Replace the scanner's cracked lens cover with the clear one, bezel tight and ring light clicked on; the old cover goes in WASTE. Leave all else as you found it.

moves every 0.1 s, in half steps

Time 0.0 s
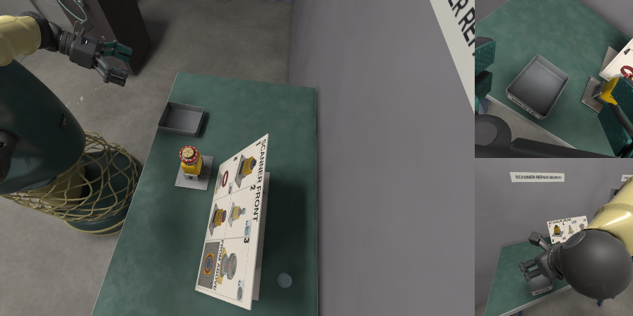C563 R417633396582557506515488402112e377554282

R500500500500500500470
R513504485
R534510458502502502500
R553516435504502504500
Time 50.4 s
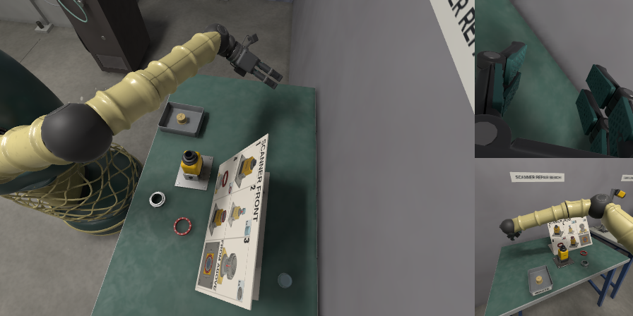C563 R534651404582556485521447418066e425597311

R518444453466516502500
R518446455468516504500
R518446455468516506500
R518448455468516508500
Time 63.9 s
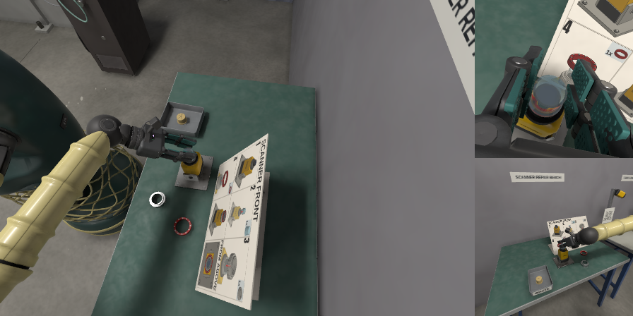C563 R464662336582557507508500400034e378616219

hold
R500504500500500500524
hold
hold
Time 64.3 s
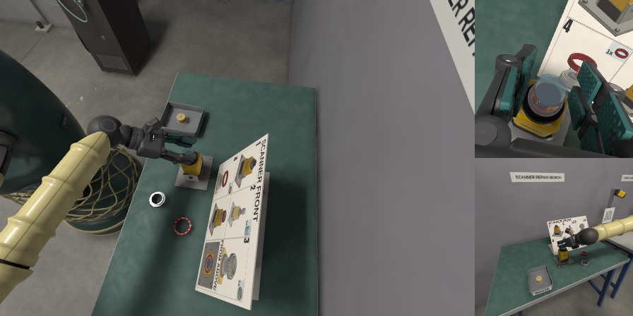C563 R464662336582557507508500400057e378616219

hold
hold
hold
R498480502500500502518
R498450500498500502500
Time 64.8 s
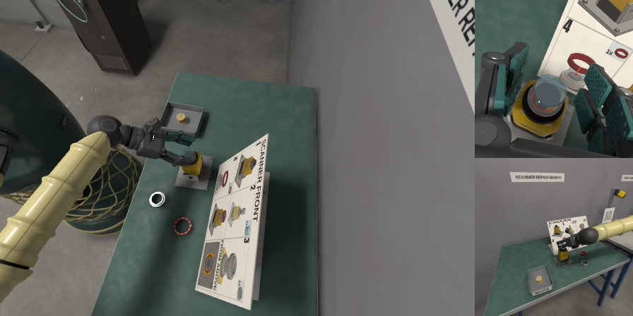C563 R464661336581558507508500400070e377616219

R490432494492496508500
R481432485485490515500
R469448472481484521500
R460470464479482525500
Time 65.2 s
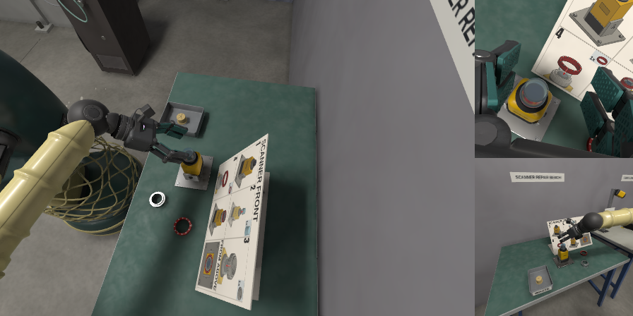C563 R460648333575566507516492402076e371610218

R456488458479482525500e467510478
R456504458479482525500e471518477
R456518456479480525500e475522479
R456526458481480525500
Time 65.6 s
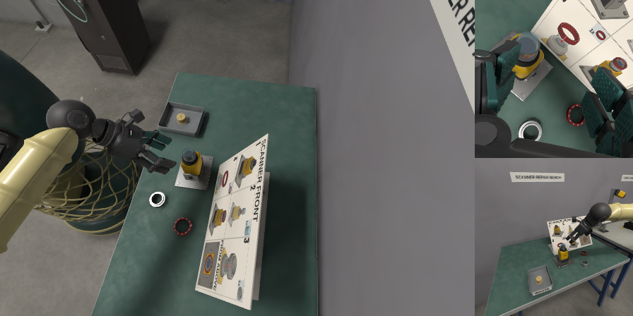C563 R451647324560579505533481407076e364614213

R460534462483480527500
R464540464483478527500
R466546468483478525500
R467552470485478525500
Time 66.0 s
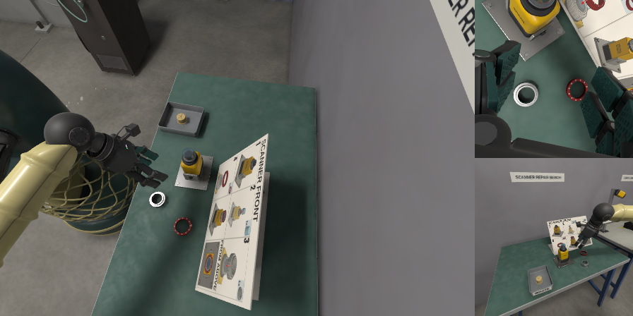C563 R442656316544590504551479417076e360619209

R473554475487476527500
R477556477489476527500
R479560481489476525500
R483560485491476526500
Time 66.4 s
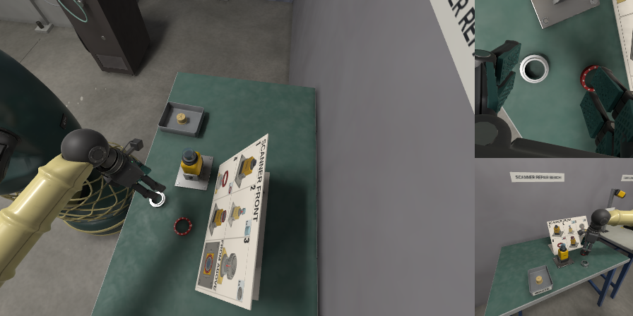C563 R437668311525597502569484430076e359623207

R487562487493474526500
R488562491493474526500
R490562494495478524500
R496560498497482520500
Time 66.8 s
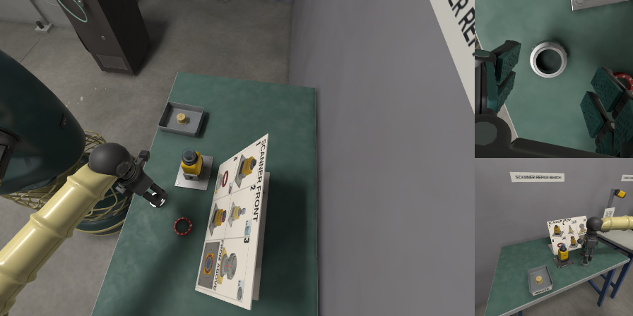C563 R434682308506600501583496445076e363625208

R496546500497488512500
R498522500
hold
R500498502500500500500
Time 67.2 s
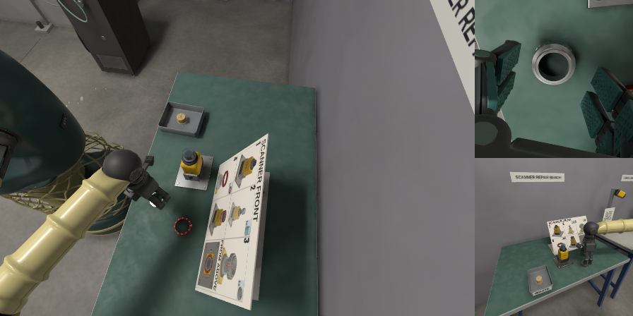C563 R433688308500600500586500449076e365626209

hold
R500510500
R500528500e504516498
R500540502
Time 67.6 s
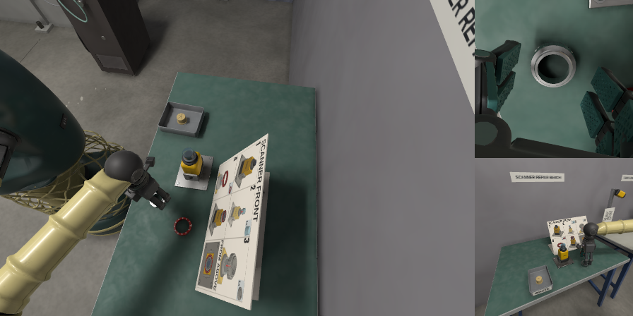C563 R434691308500600500586500449076e366627209

R500540502
R498530502
R498518502
R500510500
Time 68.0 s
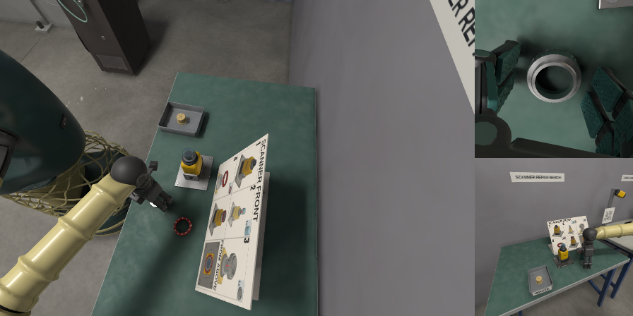C563 R433698308500600500586500449076e366629209

hold
hold
R500498500500500500467
hold
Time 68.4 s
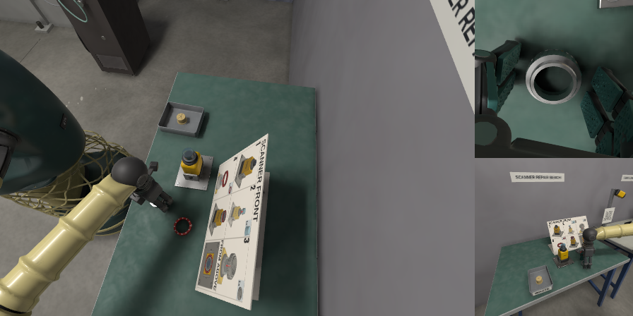C563 R434698308500600500586500449072e366630209

hold
R500500502
R498498502
R498484502
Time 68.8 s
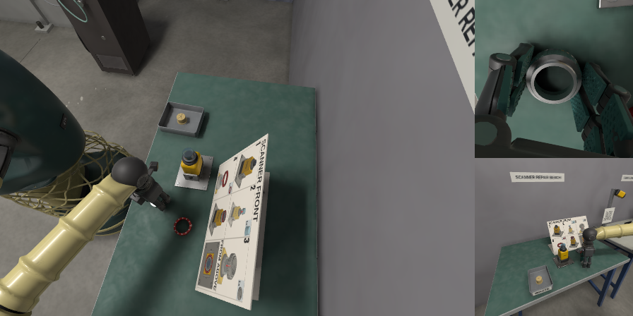C563 R434698308500600500586500449053e366630209

R500468500
R500460500
R500466502
R500480502
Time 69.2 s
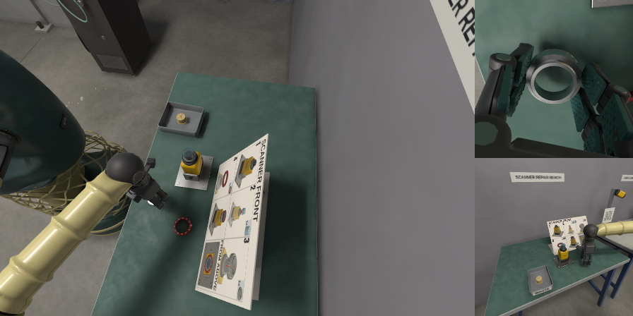C563 R434691308500600500586500449053e365628209

hold
hold
hold
R510466508500492500500
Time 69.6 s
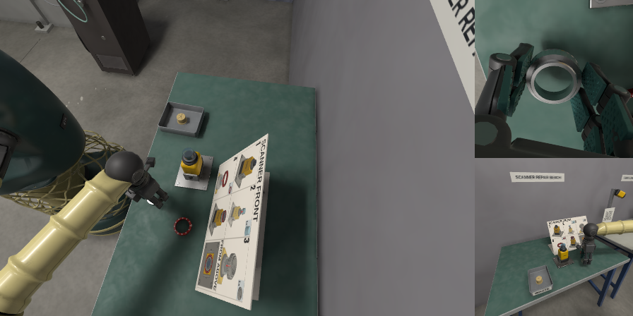C563 R434690308500600500587500450053e365627209

R521432517500484500500
R533412528500480500500
R540406534498474500500
R548408540498472500500e544448546
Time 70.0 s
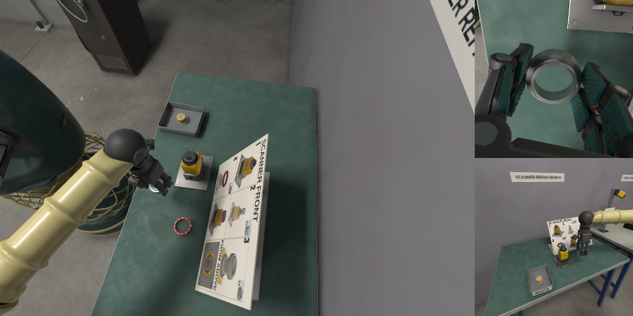C563 R442670314500600500594500466053e371617215

R552414549500472500500
R555422555500472500500
R559430561500472500500
R563450571500472498500
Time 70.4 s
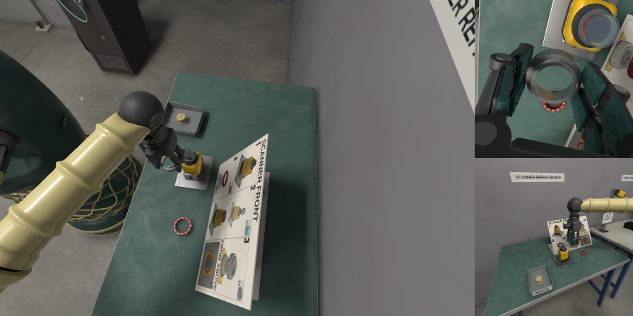C563 R455654326499600500599501487053e382606228

R562472573500474498500
R547504554500482498500
R528530531500488498500
R509526512
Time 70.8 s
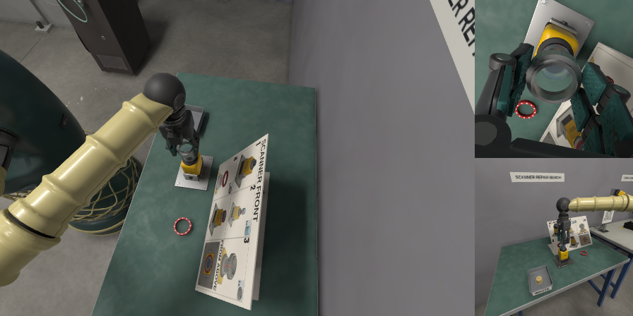C563 R464656336500600499600500500053e392601239

R502512502
hold
hold
R500516502
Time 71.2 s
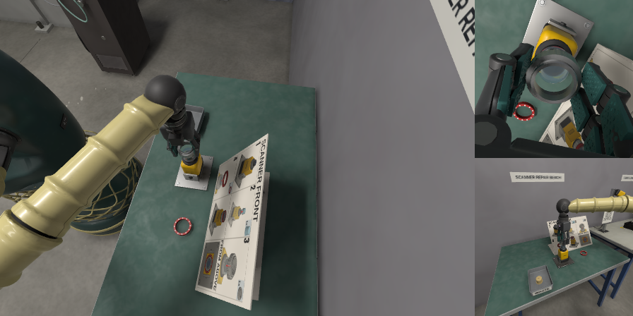C563 R464657336500600500600500499053e393602239

R500530502
R500532500
R498526500
R498520502
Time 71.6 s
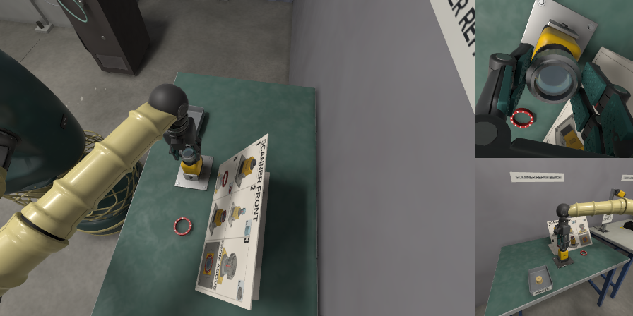C563 R464664336500600500600500499053e394604239

R500520502
R500520500
R500518500502508500500
R500510502502542500500
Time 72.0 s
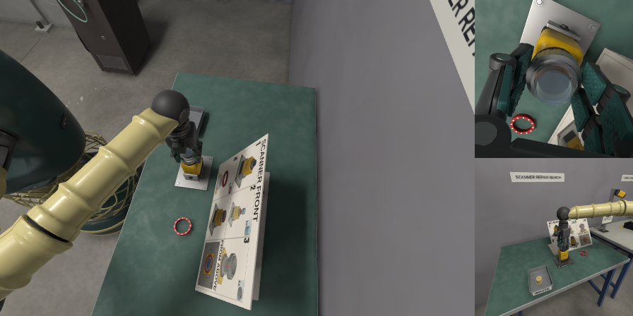C563 R464667336500600500600500493053e394606238

R500504502500580500500e498488504
R500504502500598500500
R500504502500602500500
R500504502500602500500
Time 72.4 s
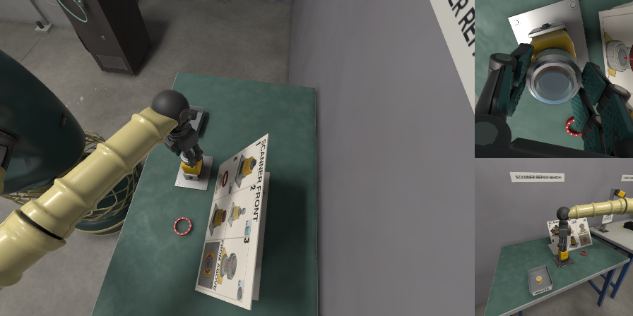C563 R464667336500600500570500428053e393601239

R500504502502602500500
R500504502502602500500
R500504502502602500500
R500504502502602500500e491476512
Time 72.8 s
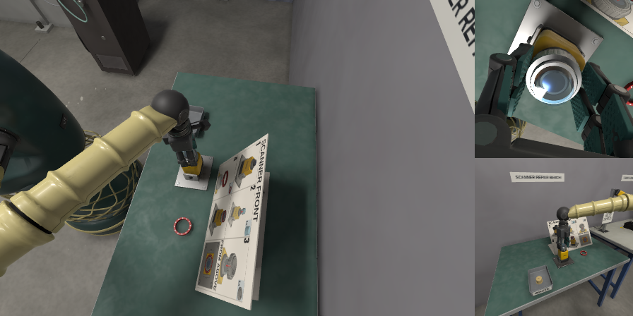C563 R464667336500600500500500400053e390595242

R500504502502602500500
R500504504502602500500
R500504504502602500500
R500504504502602500500
